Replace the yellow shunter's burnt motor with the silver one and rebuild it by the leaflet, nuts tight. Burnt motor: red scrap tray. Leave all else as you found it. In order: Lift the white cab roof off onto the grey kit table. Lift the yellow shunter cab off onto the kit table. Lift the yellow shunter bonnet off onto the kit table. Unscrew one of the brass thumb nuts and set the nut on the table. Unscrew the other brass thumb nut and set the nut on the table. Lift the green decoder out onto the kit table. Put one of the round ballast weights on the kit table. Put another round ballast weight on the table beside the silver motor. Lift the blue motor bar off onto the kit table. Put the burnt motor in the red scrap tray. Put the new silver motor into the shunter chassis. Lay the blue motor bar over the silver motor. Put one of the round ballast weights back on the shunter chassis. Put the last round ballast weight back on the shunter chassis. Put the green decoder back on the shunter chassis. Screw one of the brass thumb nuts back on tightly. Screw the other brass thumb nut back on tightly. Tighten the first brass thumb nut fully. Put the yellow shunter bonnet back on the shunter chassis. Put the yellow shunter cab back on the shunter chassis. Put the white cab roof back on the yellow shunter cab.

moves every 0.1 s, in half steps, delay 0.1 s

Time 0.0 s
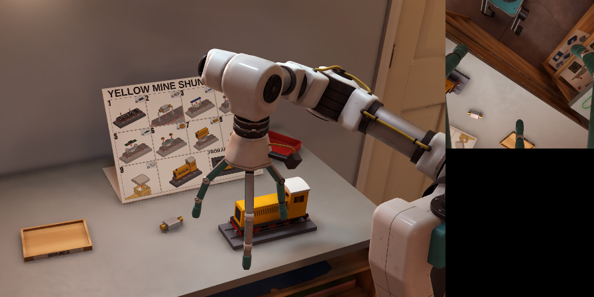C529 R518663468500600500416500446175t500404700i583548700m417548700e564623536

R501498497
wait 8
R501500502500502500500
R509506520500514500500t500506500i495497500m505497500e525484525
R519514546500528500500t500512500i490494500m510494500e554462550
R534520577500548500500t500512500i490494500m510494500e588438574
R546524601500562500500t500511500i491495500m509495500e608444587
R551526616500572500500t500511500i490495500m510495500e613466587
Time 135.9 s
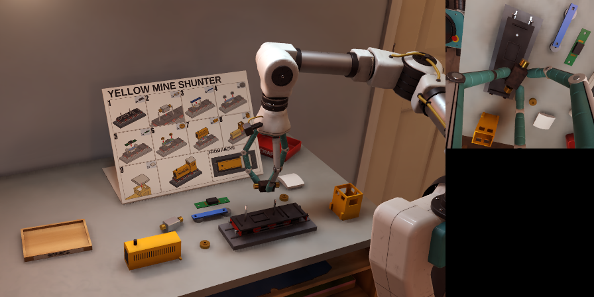C529 R538688552500600500483500598027t500477700i516510699m484509699e622624573

R557488635500606500500
R552492639502608499500
R549496642502608499500
R545498643502608499500
R541500644502608499500
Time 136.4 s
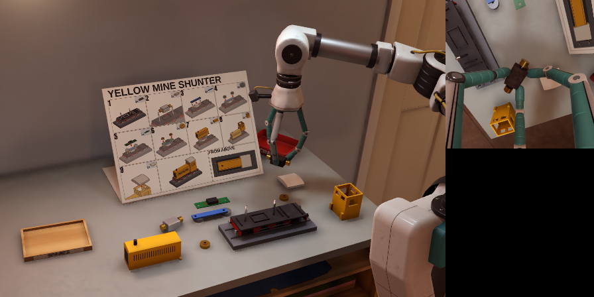C529 R548686580500600499552500585027t500477700i516510699m484509699e635624574

R537500644502608499500
R533502645502608499500e494502500
R528506644502608499500
R525510646504606499500
R520518645504606499500
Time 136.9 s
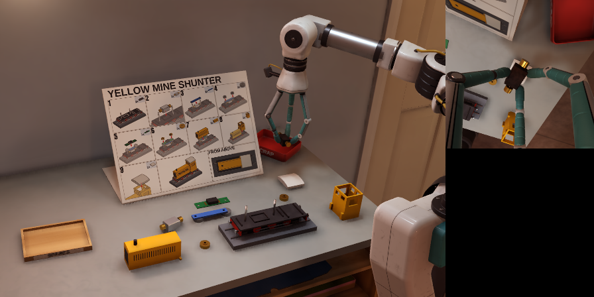C529 R555687609500600499596500527027t500477700i516510699m484509699e637624574

R517528642504604499500
R513542635504598499500
R508558626504590499500
R505572599504572501500
R502582569504552501500
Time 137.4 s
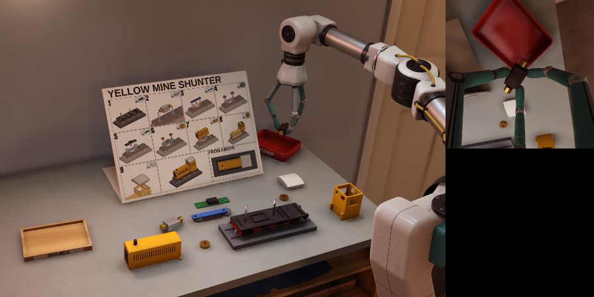C529 R558695637501600498592499460027t500477700i516510699m484509699e622629574

R502564537
R501538516504514499500
hold
R501502496
hold
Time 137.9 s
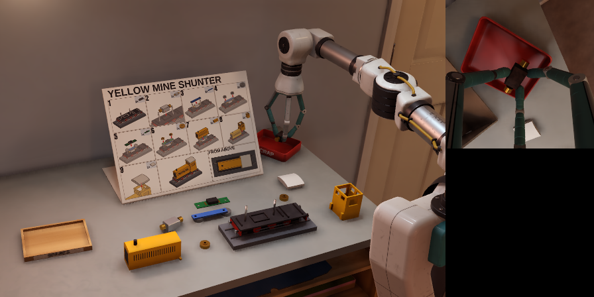C529 R558705645501600500583499444027t500477700i516510699m484509699e611637572

hold
R500522494
R498546492
R498558492
R498552492
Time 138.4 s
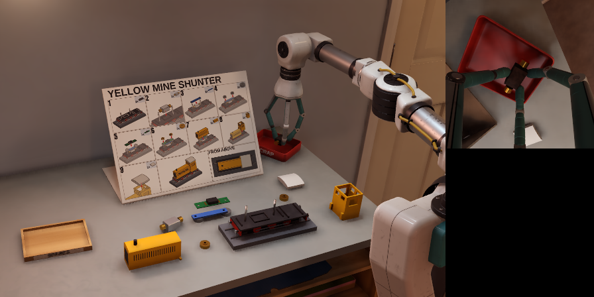C529 R558709644501600500583499445027t500477700i516510699m484509699e611638572

R498532494501500502500
hold
hold
hold
Rt500506498i500497499m501496499
R500500494500498500500t500502500i500499500m500499500
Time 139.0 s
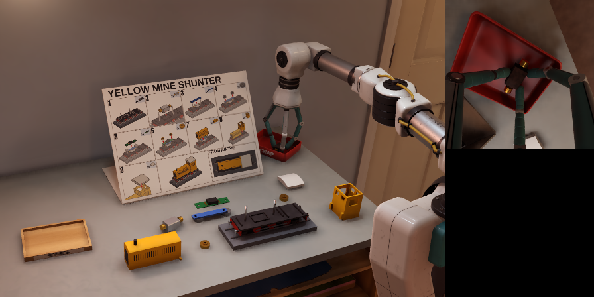C529 R557715644500600500583500445027t500477699i516510699m485509699e612642572

Rt500499500i501500500m499500500
R500494494500500500500t500499500i501501500m498500500
R502466493t500498500i502501500m497501500
R501432491500500500500t500498500i503501500m497501500
R500394487500496500500t500495500i506503500m494503500
R499372479500492500500t500497500m494503500
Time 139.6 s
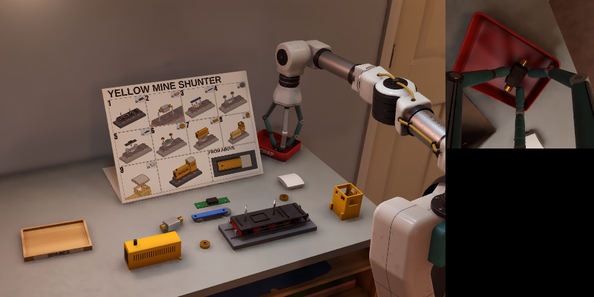C529 R557712644500600500583500445033t500474700i518511699m482511699e612640572

R496364463500484500500t500499500i504502501
R495366445500474500500i502501501
R493380420500460500500
R488400399500446500500
R481432378499432498500m499500500
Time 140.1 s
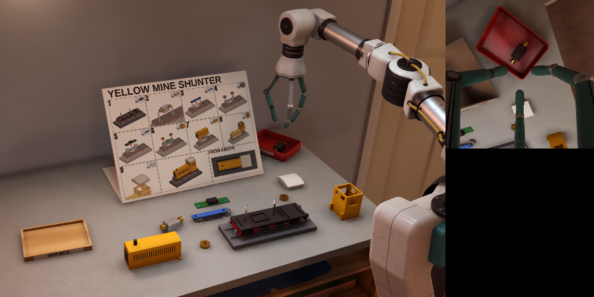C529 R556687638500600500590500456043t500472700i524514700m476514699e617627572

R475460365499422498500
R467490359499416498500e547486503
R458512360498414501500
R453528362498414501500
R445536364496412499500
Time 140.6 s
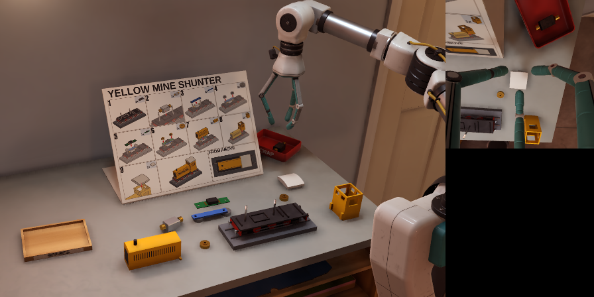C529 R551679613500600502600499506044t500472700i524514700m475514699e630620573

R441540370497412499500
R434542374497410499500
R427542379498410501500
R419542381498410501500
R413542388498410501500
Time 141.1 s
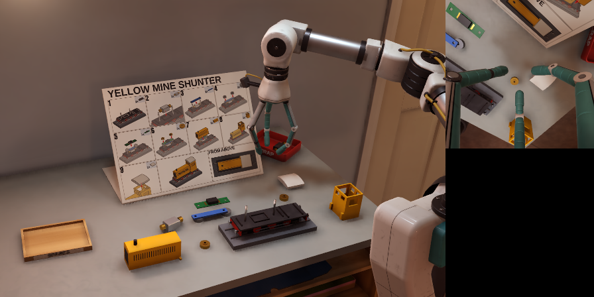C529 R539688588501600501579499562044t500472700i524514700m475514699e627624573

R406540392498410501500
R399542398498410501500
R395540406500410500500e401524474
R393542411500412500500e392524466
R388540415500412500500e391522458
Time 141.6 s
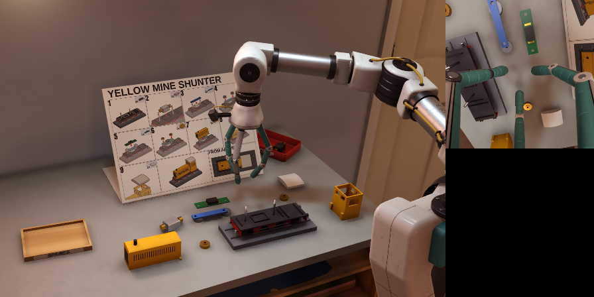C529 R521696567501600500528500596044t500472700i524514700m475514699e609628570

R383540418501414502500
R379540426501414502500
R374538432501416502500
R374538438501420502500
R381534446501426502500
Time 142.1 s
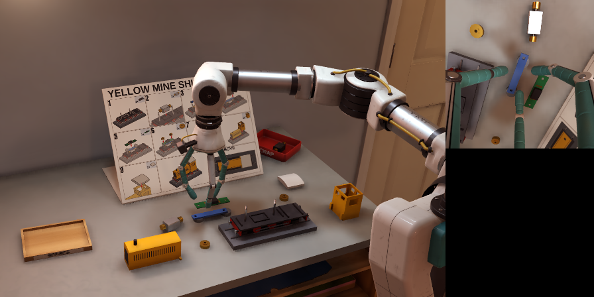C529 R498704552501600500470500595044t500472700i524514700m475514699e586633560

R397528456501438502500
R431518470501458502500
R463510483501476502500
R487502494
hold
